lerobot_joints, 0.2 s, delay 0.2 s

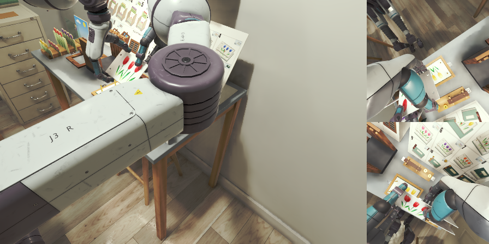R joints 132 5 -86 67 106 -103 57, 709 166 180, -75 -10 -65, 64 9 -76, 13, tips 21 41 153, 34 75 155, 9 74 154. L joints 141 59 -95 118 101 -91 -113, 660 259 157, 61 6 -79, 78 12 61, 99, tips 22 0 153, 30 -120 155, 6 -120 154. Torso joints 295. Base. Camera 369 -446 578, 48 54 -69, 78 -62 6
{"right_j1.pos": 132.3, "right_j2.pos": 5.1, "right_j3.pos": -86.5, "right_j4.pos": 67.4, "right_j5.pos": 105.5, "right_j6.pos": -103.0, "right_j7.pos": 56.9, "right_grip.pos": 11, "right_thumb_x.pos": 21.2, "right_thumb_y.pos": 41.5, "right_thumb_z.pos": 152.6, "right_index_x.pos": 34.1, "right_index_y.pos": 74.5, "right_index_z.pos": 154.5, "right_middle_x.pos": 8.8, "right_middle_y.pos": 74.5, "right_middle_z.pos": 154.1, "left_j1.pos": 140.8, "left_j2.pos": 58.7, "left_j3.pos": -95.0, "left_j4.pos": 118.4, "left_j5.pos": 100.9, "left_j6.pos": -91.5, "left_j7.pos": -112.8, "left_grip.pos": 83, "left_thumb_x.pos": 21.6, "left_thumb_y.pos": -0.5, "left_thumb_z.pos": 153.2, "left_index_x.pos": 29.5, "left_index_y.pos": -120.2, "left_index_z.pos": 154.6, "left_middle_x.pos": 5.7, "left_middle_y.pos": -120.0, "left_middle_z.pos": 154.3, "t1.pos": 294.6, "forward.pos": 0.0, "left.pos": 0.0, "turn_left.pos": 0.0}

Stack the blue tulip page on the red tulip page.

{"right_j1.pos": 132.3, "right_j2.pos": 5.7, "right_j3.pos": -86.4, "right_j4.pos": 67.6, "right_j5.pos": 105.4, "right_j6.pos": -103.2, "right_j7.pos": 56.6, "right_grip.pos": 11, "right_thumb_x.pos": 21.3, "right_thumb_y.pos": 41.3, "right_thumb_z.pos": 152.7, "right_index_x.pos": 34.1, "right_index_y.pos": 75.3, "right_index_z.pos": 154.6, "right_middle_x.pos": 8.7, "right_middle_y.pos": 74.6, "right_middle_z.pos": 154.1, "left_j1.pos": 139.7, "left_j2.pos": 60.8, "left_j3.pos": -95.2, "left_j4.pos": 120.9, "left_j5.pos": 100.6, "left_j6.pos": -91.4, "left_j7.pos": -112.4, "left_grip.pos": 71, "left_thumb_x.pos": 21.8, "left_thumb_y.pos": -13.5, "left_thumb_z.pos": 154.2, "left_index_x.pos": 29.2, "left_index_y.pos": -112.9, "left_index_z.pos": 155.7, "left_middle_x.pos": 5.8, "left_middle_y.pos": -116.6, "left_middle_z.pos": 154.4, "t1.pos": 294.6, "forward.pos": 0.1, "left.pos": 0.0, "turn_left.pos": 0.0}
